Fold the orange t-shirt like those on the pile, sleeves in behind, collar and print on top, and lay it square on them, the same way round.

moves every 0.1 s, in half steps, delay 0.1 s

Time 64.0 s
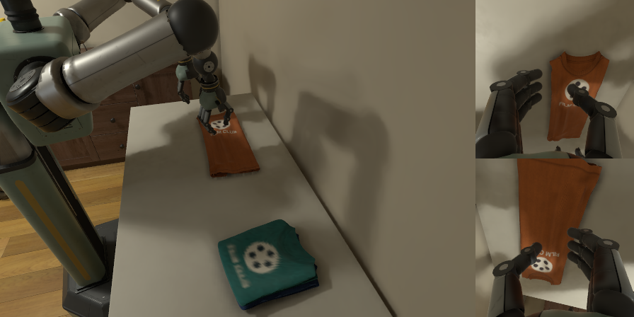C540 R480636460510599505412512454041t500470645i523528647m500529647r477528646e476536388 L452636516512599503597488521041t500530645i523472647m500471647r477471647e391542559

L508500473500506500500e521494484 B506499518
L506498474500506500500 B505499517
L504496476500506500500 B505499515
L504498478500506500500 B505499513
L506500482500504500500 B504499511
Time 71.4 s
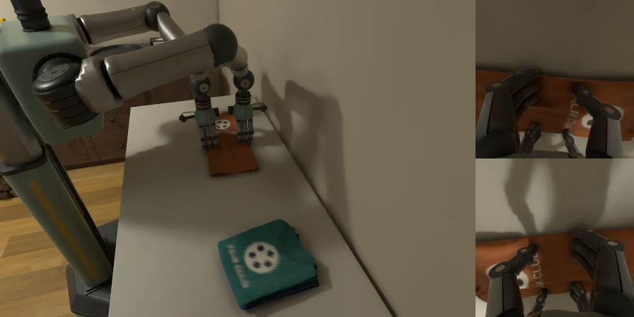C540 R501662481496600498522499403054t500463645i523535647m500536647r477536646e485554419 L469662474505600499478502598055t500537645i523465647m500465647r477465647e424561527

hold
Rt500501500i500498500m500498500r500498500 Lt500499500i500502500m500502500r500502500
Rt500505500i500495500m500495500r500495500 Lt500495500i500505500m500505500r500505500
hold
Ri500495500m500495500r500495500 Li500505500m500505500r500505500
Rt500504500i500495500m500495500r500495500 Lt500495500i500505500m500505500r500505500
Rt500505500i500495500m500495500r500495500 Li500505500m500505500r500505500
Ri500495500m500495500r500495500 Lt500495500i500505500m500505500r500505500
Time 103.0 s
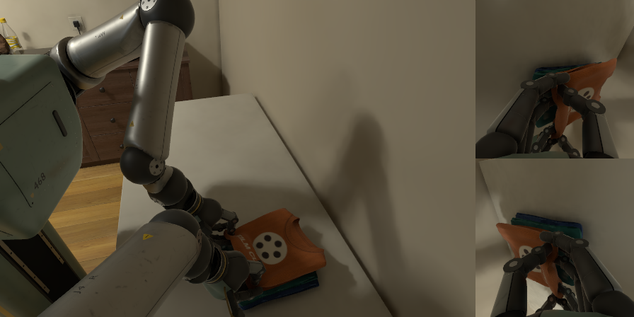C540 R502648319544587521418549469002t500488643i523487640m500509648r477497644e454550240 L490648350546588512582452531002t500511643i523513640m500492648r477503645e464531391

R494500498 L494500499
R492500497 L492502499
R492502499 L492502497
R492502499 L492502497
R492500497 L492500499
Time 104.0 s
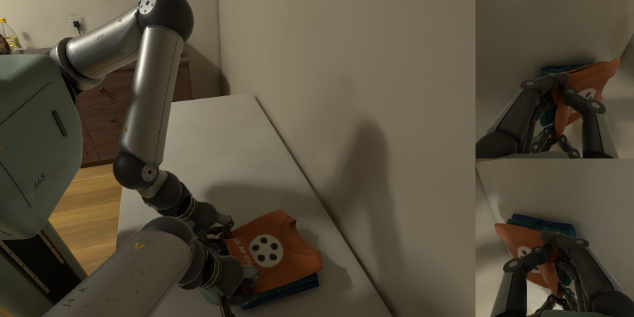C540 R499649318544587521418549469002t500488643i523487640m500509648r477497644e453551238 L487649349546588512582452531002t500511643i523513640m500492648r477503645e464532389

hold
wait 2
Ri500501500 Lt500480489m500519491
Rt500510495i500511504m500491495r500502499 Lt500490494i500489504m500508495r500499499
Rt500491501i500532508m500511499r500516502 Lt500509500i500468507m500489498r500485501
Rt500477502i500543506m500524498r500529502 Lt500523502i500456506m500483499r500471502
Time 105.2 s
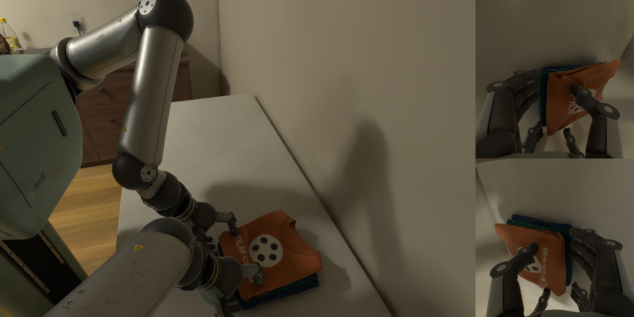C540 R499649317544587521418549469052t500464645i523533647m500534647r477535647e452551237 L487649349546588512582452531052t500536645i523467647m500466647r477466647e464532389

hold
R498496502
hold
R496496502 L496498500
L496496500
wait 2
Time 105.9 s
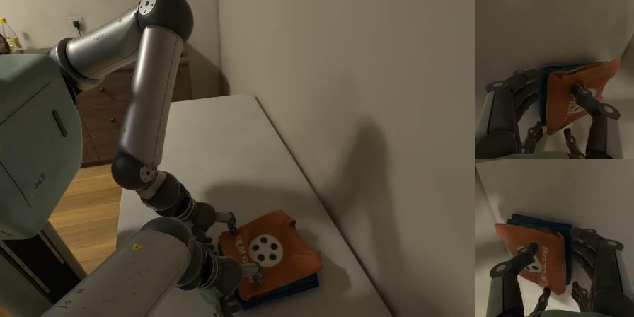C540 R498649317544587521418549469053t500464645i523534647m500534647r477535647e452551237 L487649348546588512582452531053t500536645i523466647m500466647r477466647e463532388

R498496502 L498498502
L496498502
R496496502
L496496502
R496498500 L496496502
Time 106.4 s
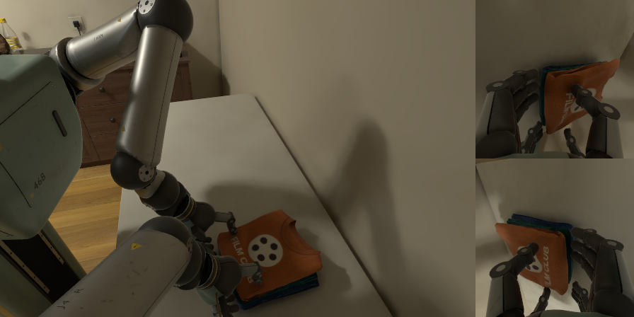C540 R498648317544587521418549469053t500464645i523534647m500534647r477535647e452551237 L486649348546588512582452531053t500536645i523466647m500466647r477466647e463532388

R494496499 L494496499
R492496499 L492496499
R490494499 L490494499
R486492497500500502500 L486492499500500502500
R484488497498500504500 L484490497500500504500
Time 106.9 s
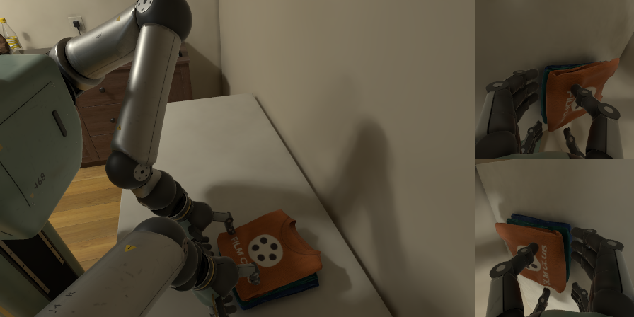C540 R496648317544587521418548469053t500464645i523534647m500534647r477535647e451551236 L485648348546588512582452531053t500536645i523466647m500466647r477466647e463532388

R482484496498500506500 L482486496498500506500
R480478496497500510500 L482480494495500508500
R480474496495500514500 L482474496495498512500
R482468496495500516500 L482468496495500516500
R486464497495500516500 L484464499495500516500
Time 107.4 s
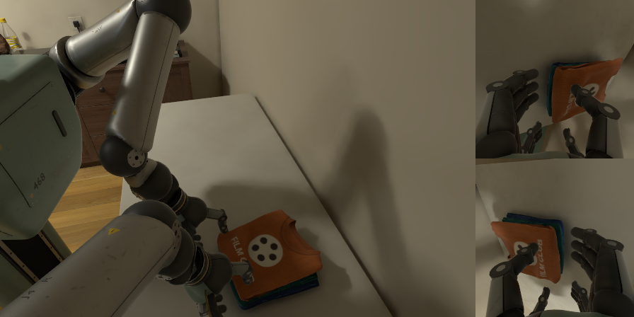C540 R492643315536592518414540468053t500464645i523534647m500534647r477535647e450546236 L480643346539592510586460532053t500536645i523466647m500466647r477466647e463529392

R490458499493500517500e500460518 L488458499494500518500
R494456501493500517500e502460522 L492456499494500518500
R498456504493500517500e504466522 L498456502494500518500
R502458504494500518500e506472523 L502458502494500518500
R506460504495500516500 L506460502495500516500
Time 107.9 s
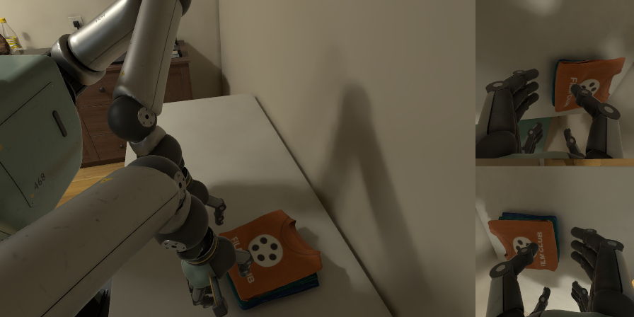C540 R490631314521597512409524466053t500464645i523534647m500534647r477535647e449537240 L478632345523597504591477534053t500536645i523466647m500466647r477466647e462524404

R506464504495500514500 L508464503495500514500
R508468505495500512500 L508470505495500510500
R508474505495500510500 L507476507497500508500
R504486502 L504486504
R500494502 L500494502500500502500
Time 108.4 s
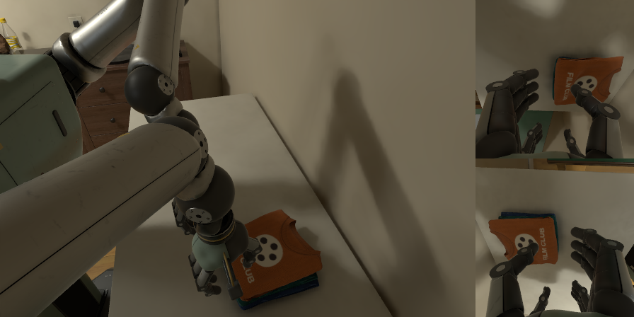C540 R492623315510599508407512465053t500464645i523534647m500534647r477535647e451531246 L480624346513599500593488534053t500536645i523466647m500466647r477466647e461521413

hold
hold
R498496500t500498500i500502500m500501500r500501500 L501490510t500502500i500498500m500499500r500499500
R500492500t500495500i500505500m500505500r500505500 L506482519t500505500i500494500m500495500r500495500
R500490500t500492500i500508500m500508500r500508500 L508480523500500502500t500509500i500491500m500492500r500492500
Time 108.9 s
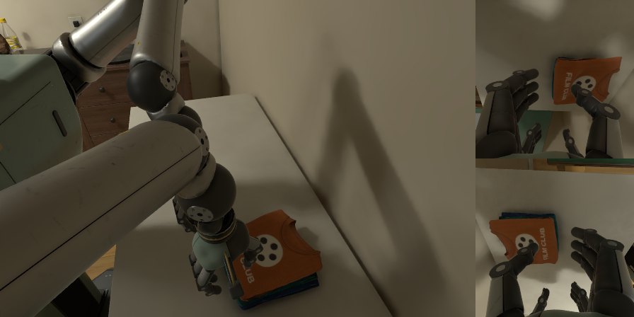C540 R492623314510599508407512465054t500463645i523535647m500535647r477535647e451531246 L481622347513599500593488535054t500536645i523465647m500465647r477465647e461521414

R500490498t500489500i500511500m500511500r500510500 L510482527t500511500i500489500m500489500r500489500e492490523
R500488498t500488500i500512500m500512500r500511500 L512484529t500512500i500489500m500489500r500488500e490490525
R500486498t500488500i500512500m500512500r500512500 L512484529500500502500t500512500i500489500m500488500r500488500
R500486496498500500500t500488500i500511500m500512500r500512500 L513484531t500512500i500489500m500488500r500489500
R500486496t500487500i500511500m500511500r500512500 L515484533500500502500t500513500i500488500m500488500r500489500
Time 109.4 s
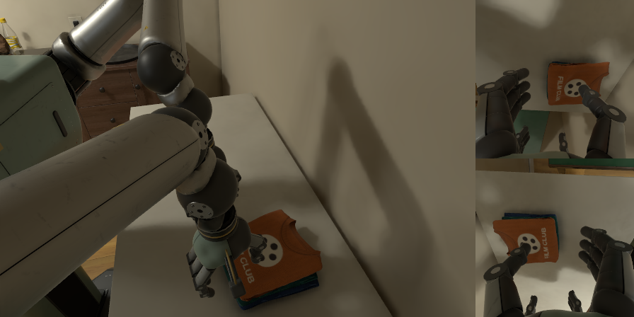C540 R493620313510599508407512465084t500449645i523551647m500551647r477551647e450530246 L484618354511599500593490534084t500551645i523450647m500449647r477449647e458518421

R498486498t500487500i500511500m500511500r500511500 L515484535t500513500i500488500m500489500r500489500
R498486496t500487499i500512499m500511499r500511499 L515484537500498502500t500512500i500488500m500489500r500488500
R500484496t500487499i500511499m500511499r500511499 L515484539t500511500i500489500m500489500r500489500
R500484496498500502500t500488499i500511499m500511499r500508500 L517484540500500502500t500510500i500492500m500492500r500492500
R500484496t500493500i500507500m500507500r500507500 L517484540i500494499m500493499r500493499
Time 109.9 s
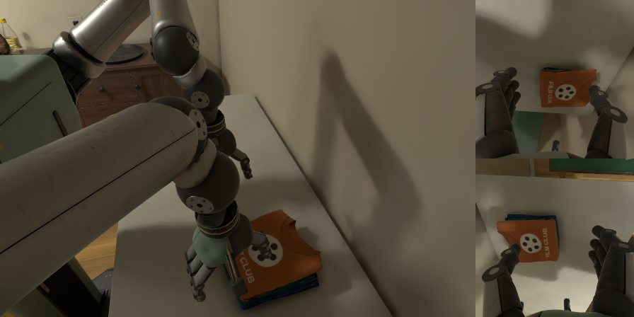C540 R493616312510599507407512465120t500430645i523568646m500568646r477568647e448528245 L489614364509600500593492535120t500568645i523431647m500431647r477431647e456517430

R500484496t500496500r500504500 L519484540502500502500t500505500r500496500
R501482494 L519484542502500504500t500503500i500498500m500498500e488492519
R501482492498500500500 L517486540
R501484494 L517486540500500502500
R500484496e496488506 L519486542
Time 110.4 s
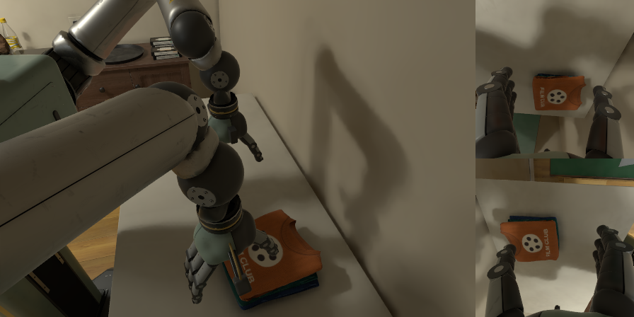C540 R494612310509599506407510465126t500425645i523574647m500574646r477574646e447526245 L494610375506600500594494535126t500575645i523426647m500426647r477426647e453516437

R500484496 L519486542500500502500
R500484496498500500500 L517486540
R501484494 L517486538500498502500
R501484494e493484507 L517488538
R501484494e489478509 L517488538502500502500
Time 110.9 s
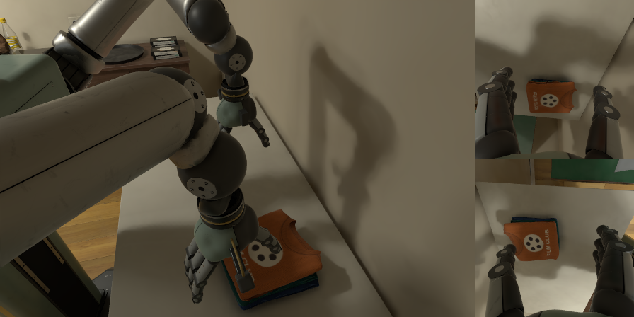C540 R495608309509599505407510465126t500424645i523574647m500574647r477574646e445524246 L499606386504600499594497535126t500575645i523426647m500426647r477426647e450516443

R500484496e493482509 L515488537
R500486496498500500500e495488508 L515488535500500502500
R498486496 L515490533500500502500
R498486496 L513490531500500502500
R501486494 L512490527500500502500
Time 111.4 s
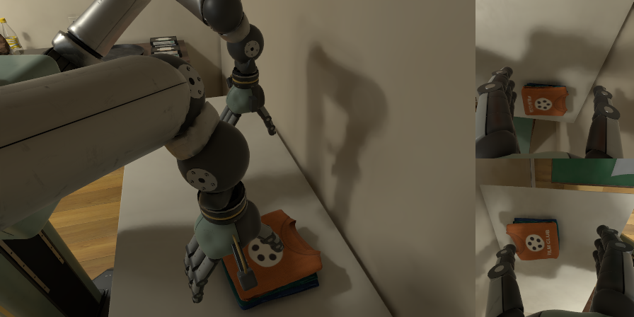C540 R495604307509600504407510465126t500424645i523574647m500574647r477574646e442519247 L504604396502600500594499535126t500575645i523426647m500426647r477426647e448516446

R500488496 L510492527
R500490496 L510492525
R498490498498500502500 L508492521500500502500
R498492498 L506494519
L503496512
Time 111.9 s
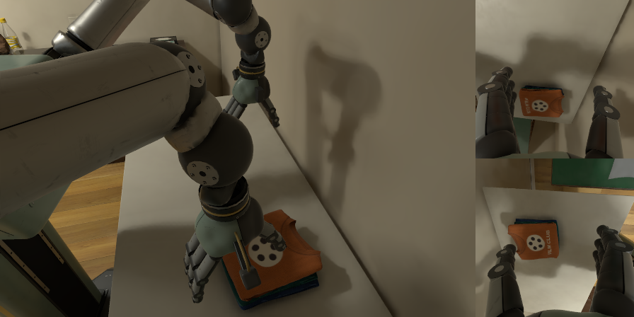C540 R496602306508600503407509465126t500424645i523574647m500574647r477574646e442518247 L507602403500600499594500535126t500575645i523426647m500426647r477426647e447516448

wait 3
R498498500
hold
hold
L498500498
hold
hold
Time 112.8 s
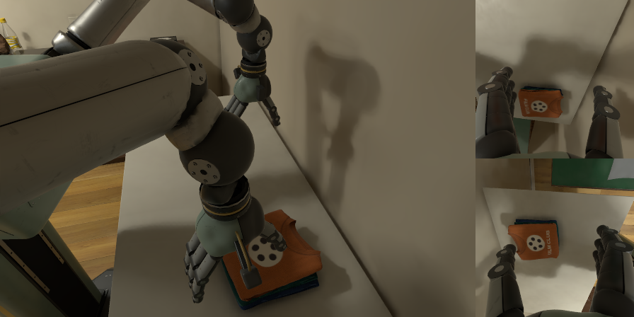C540 R496601306508600503407508465126t500424645i523574647m500574647r477574646e442518248 L507602404500600499594500535126t500575645i523426647m500426647r477426647e447516448

hold
hold
hold
hold
hold
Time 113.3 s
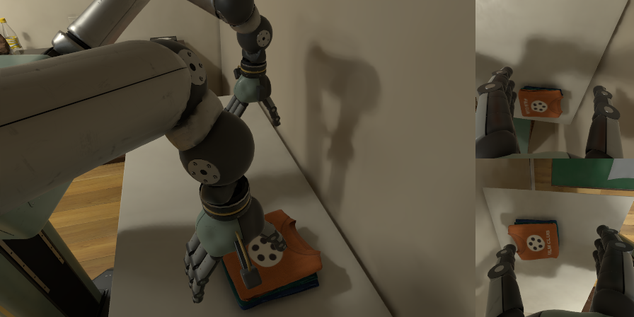C540 R496601306508600503407509465126t500424645i523574647m500574647r477574646e442518248 L507602404500600499594500535126t500575645i523426647m500426647r477426647e447516448

hold
hold
hold
hold
hold
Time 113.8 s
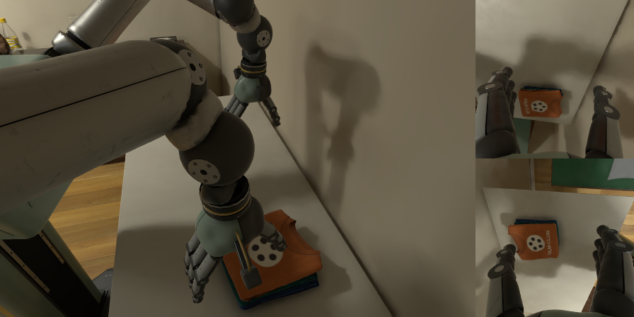C540 R496602306508600503407509465126t500424645i523574647m500574647r477574646e442518248 L507602404500600499594500535126t500575645i523426647m500426647r477426647e447516448

done
